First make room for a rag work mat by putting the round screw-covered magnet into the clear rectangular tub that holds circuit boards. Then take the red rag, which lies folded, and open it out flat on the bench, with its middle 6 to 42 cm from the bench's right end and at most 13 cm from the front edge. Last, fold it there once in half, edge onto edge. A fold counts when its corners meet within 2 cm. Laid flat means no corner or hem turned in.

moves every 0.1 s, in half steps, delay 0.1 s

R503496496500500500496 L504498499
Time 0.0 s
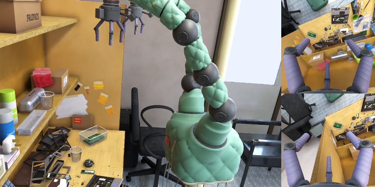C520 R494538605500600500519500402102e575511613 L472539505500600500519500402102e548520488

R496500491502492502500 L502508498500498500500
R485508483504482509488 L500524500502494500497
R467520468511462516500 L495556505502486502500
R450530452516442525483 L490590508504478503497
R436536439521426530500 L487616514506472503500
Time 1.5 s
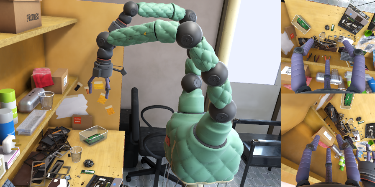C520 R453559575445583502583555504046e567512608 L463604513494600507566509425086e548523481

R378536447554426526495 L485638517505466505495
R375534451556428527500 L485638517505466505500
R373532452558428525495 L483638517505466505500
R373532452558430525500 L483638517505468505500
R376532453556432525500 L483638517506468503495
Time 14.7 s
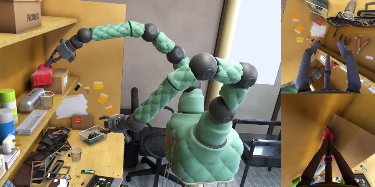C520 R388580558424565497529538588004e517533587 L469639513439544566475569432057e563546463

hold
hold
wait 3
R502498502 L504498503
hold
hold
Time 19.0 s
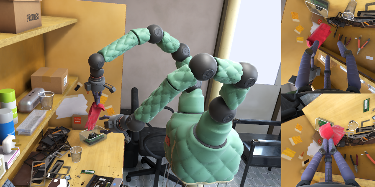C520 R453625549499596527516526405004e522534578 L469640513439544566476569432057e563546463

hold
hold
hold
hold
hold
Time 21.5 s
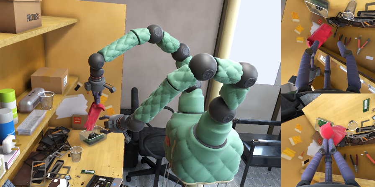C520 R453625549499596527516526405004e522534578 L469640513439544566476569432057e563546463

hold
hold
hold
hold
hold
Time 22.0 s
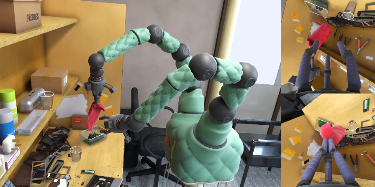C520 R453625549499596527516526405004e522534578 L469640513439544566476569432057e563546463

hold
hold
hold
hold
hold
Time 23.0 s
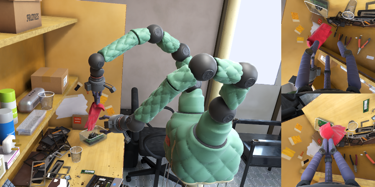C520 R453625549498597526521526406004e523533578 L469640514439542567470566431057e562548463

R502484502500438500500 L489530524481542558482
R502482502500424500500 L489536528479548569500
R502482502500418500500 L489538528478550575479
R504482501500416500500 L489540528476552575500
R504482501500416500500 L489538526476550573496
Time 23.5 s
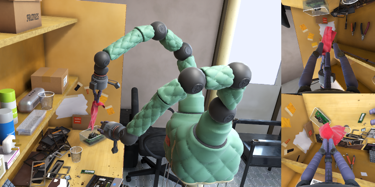C520 R453622549487597523559526424004e527529581 L466647519446528580430537440031e555560463

R504480501500416500500 L492532523481542561500
R502480500500420500500 L494524519485532548500
R502482500500434500500 L498514512491520529500
R504488501500452500500
R504492501500472500500
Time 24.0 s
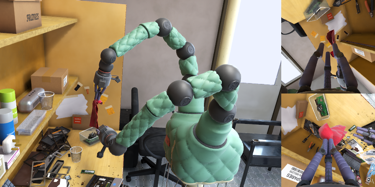C520 R453619549476596512591526469004e534524587 L464653523460521589409500459027e546573464

hold
hold
hold
hold
hold
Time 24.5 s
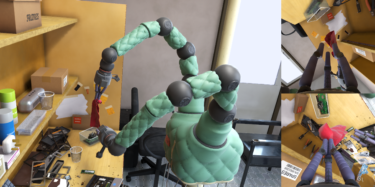C520 R453619549476596510593526474004e535524588 L464653523460521589409500459027e546574464

hold
R502496500500498500500
hold
hold
hold
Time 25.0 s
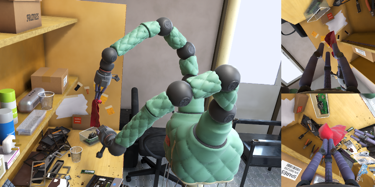C520 R453618549476596510593526475004e535524588 L464653523460521589409500459027e546574464

L504498503
L503502515500492502500
L504508531500484502500
L504518554500474500500
L506522568500470500500e508506542
L499520569500472500500e495500540
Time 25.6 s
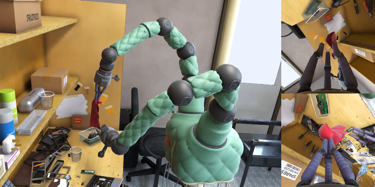C520 R453618549476596510593526475004e535524588 L464655528452520585413500451027e548574468

L491512559500478500500e489502537
L483502548
L481496537
L487492524
hold
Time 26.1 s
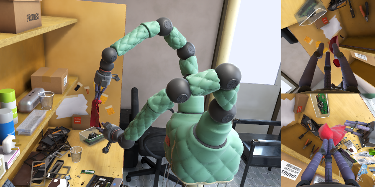C520 R453618549476596510593526475004e535524588 L462657538442521579419500441027e546574473

hold
L502496500500500500472
hold
hold
hold
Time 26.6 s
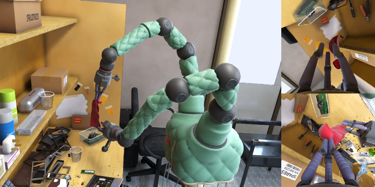C520 R453618549476596510593526475004e535524588 L461657540442521579420500441024e546574475

hold
hold
hold
hold
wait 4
R507502505491500502500 L500488490490506500500
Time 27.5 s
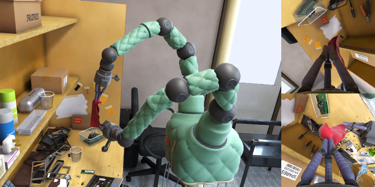C520 R453619549476596510593526475004e535524588 L461657540442521579419500441003e546574475

R515506509483502505500 L498478475476512500500
R523516517470502511500 L494462456454524498500
R533522522457502514500 L492452442438532495500
R535528521452502518500 L490442435428536495500
R536530517450500517500 L490440435426536494500
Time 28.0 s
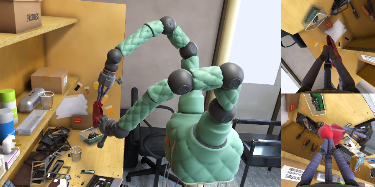C520 R457622552469595490591526468004e542522597 L460650532455545577411486456003e547560471

R529528509456500516500 L490444445434530496500
R524524504465502514500 L492452458446524496500
R518520499472502511500 L495460471458520498500e485440503
R515516495476502510500 L498464479464518497500
R515516495476500508500 L497464481466518498500
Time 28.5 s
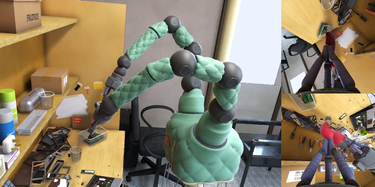C520 R462628553461586468589526462004e547521604 L458642524468571563405476479003e546546470

R515516495478500508500 L499466486466516498500
R513518494479500506500 L500468488468516498500
R514516492480502507500 L502470490468516498500
R512514490480502509500 L502470490470516499500
R512514488480502509500 L500470490470514499500
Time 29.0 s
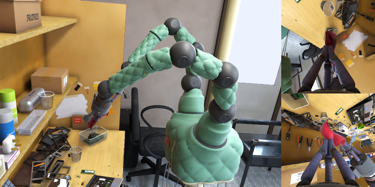C520 R464632552457579456587524457004e549524606 L458636521476584548403475495003e545539473

R513516486476500510500 L501466492466516498500
R515522476470500511500e532568490 L501458494456522496500
R516528468463500514500e527578487 L503450496444528496500
R518534457454502516500e521586484 L504442499434532496500
R517534450450502519500e507588483 L506438503425536496500
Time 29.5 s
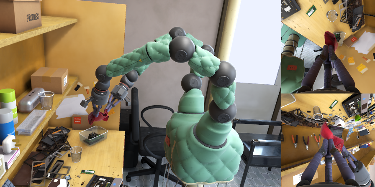C520 R467638547451563440585520451004e558540604 L458627520484597520404480520003e544534482

R515530452454502520500e492576486 L505442505432532496500
R511522461462504517526e477556492 L505450505443526498500
R507512475475502512500 L504468503462516497500
R507506485487502506500 L504482501480510498500
hold
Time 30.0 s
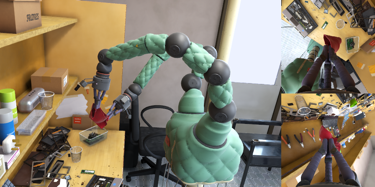C520 R469643540445542428583516446010e556550602 L458619521487598487409493541003e542533492

R505498497
hold
hold
hold
R502496498500500500505
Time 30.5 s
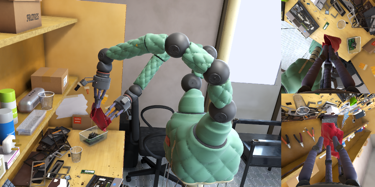C520 R469643540444540427582516445030e556551602 L458619521487598486409494542003e542533493

R509496506e493494505
R519498516500500500516e492488511
R538500537e505480519
R555502557500500500520
R557500563
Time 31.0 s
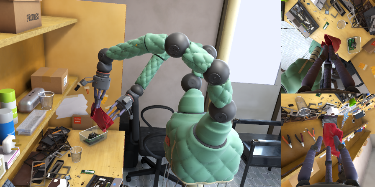C520 R473643545444540427582515445050e557548604 L458619521487598486409494542003e542533493

R551500554
R535500533 L502496498
hold
R508498503
hold
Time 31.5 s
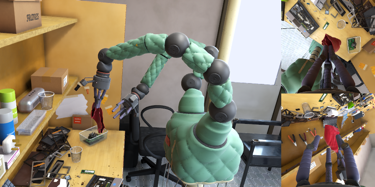C520 R480644552444540427582515445050e561546606 L458619521487598486409494542003e542533493

hold
hold
hold
hold
L503498496
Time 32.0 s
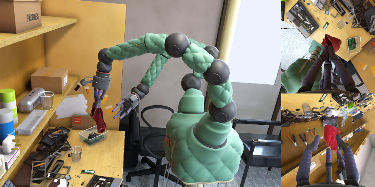C520 R480644552444540427582515445050e561546606 L458618521487598486409494542003e542533493

hold
hold
L505496497
hold
hold
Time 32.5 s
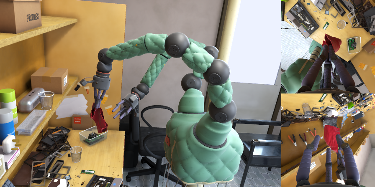C520 R480644552444540427582515445050e561546606 L458619521487598486409494542003e542533493

hold
hold
hold
hold
hold
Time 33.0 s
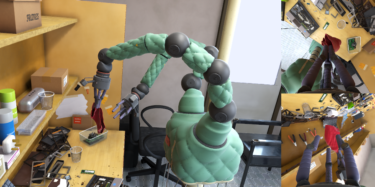C520 R480644552444540427582515445050e561546606 L458619521487598486409494542003e542533493

hold
hold
hold
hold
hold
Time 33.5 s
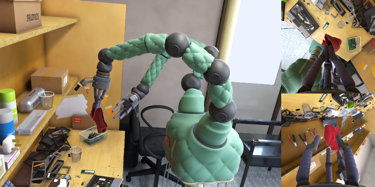C520 R480644552444540427582515445050e561546606 L458619521487598486409494542003e542533493

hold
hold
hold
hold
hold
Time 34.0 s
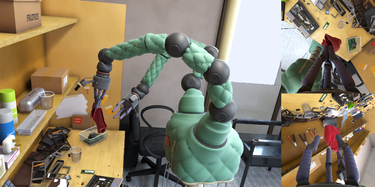C520 R480644552444540427582515445050e561546606 L458619521487598486409494542003e542533493

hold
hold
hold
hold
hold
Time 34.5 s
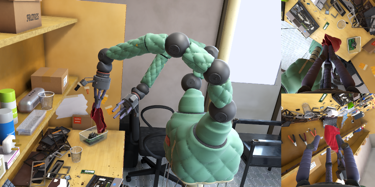C520 R480644552444540427582515445050e561546606 L458619521487598486409494542003e542533493

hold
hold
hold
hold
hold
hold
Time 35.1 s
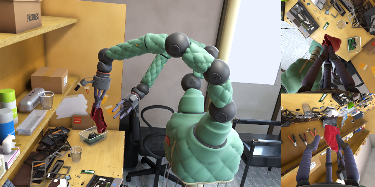C520 R480644552444540427582515445050e561546606 L458619521487598486409494542003e542533493

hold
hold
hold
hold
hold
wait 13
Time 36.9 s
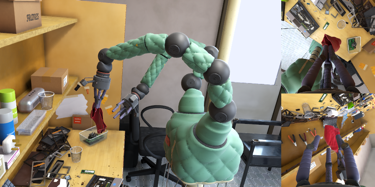C520 R480644552444540427582515445050e561546606 L458619521487598486409494542003e542533493

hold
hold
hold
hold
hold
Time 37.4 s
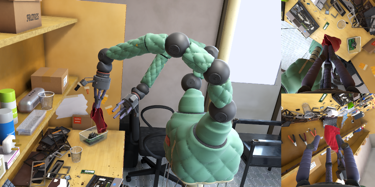C520 R480644552444540427582515445050e561546606 L458619521487598486409494542003e542533493

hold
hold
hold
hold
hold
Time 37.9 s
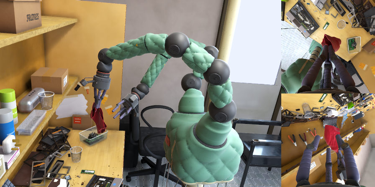C520 R480644552444540427582515445050e561546606 L458619521487598486409494542003e542533493

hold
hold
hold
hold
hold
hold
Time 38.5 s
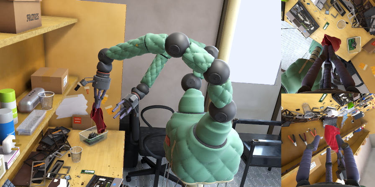C520 R480644552444540427582515445050e561546606 L458619521487598486409494542003e542533493

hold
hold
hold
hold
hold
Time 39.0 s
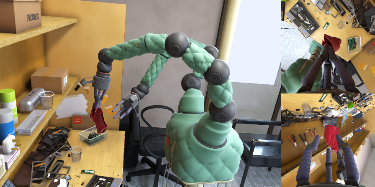C520 R480644552444540427582515445050e561546606 L458619521487598486409494542003e542533493

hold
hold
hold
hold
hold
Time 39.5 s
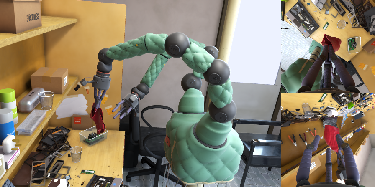C520 R480644552444540427582515445050e561546606 L458619521487598486409494542003e542533493

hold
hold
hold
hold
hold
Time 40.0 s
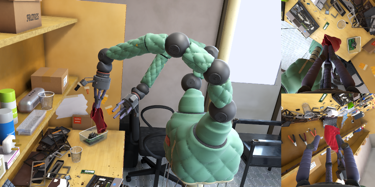C520 R480644552444540427582515445050e561546606 L458619521487598486409494542003e542533493

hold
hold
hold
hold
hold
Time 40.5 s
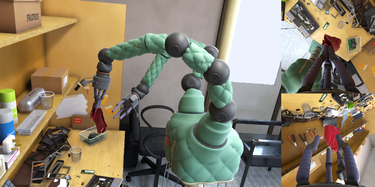C520 R480644552444540427582515445050e561546606 L458619521487598486409494542003e542533493

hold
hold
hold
R499496494493504493500 L504496499500488500500
R496496491487510483494 L504496499500472500500
R489496484473520469500 L506496499500448500500
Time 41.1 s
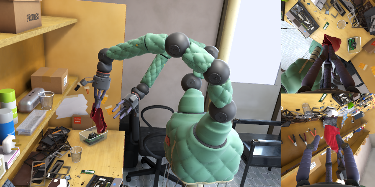C520 R480644552444540427582513444050e560546607 L458618521488598485408494539003e541533493

R483494481463528457489 L508496501500428500500
R482494476455534449500 L510496502500416500500
R480494476451538444487 L510496502500410500500
R480494476449538444500 L512496500500408500500
R480494474449538444495 L512496500500406500500
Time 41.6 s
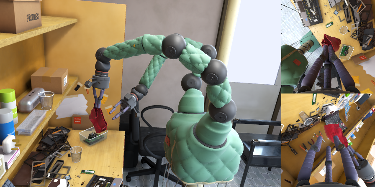C520 R476643548442539428566471431035e555546606 L459618521497598481401494488003e538536496

R480492476449538444500 L512496500500406500500
R482494476451538446500 L512496500500406500500
R483494481460532454500 L510496500498406500500
R489496484470524466500 L512496502500406500500
R496496489481512480500 L510496502500406500500
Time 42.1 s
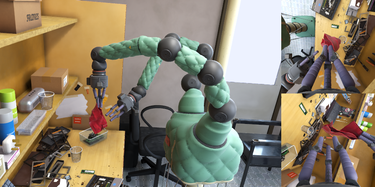C520 R472643544438537431532431435029e551545605 L461618522508598483425494434003e535539497

R499496494 L512496502500408500500
L512496500500408500500
L512496500500408500500
L510494502500406500500
L510494502500406500500
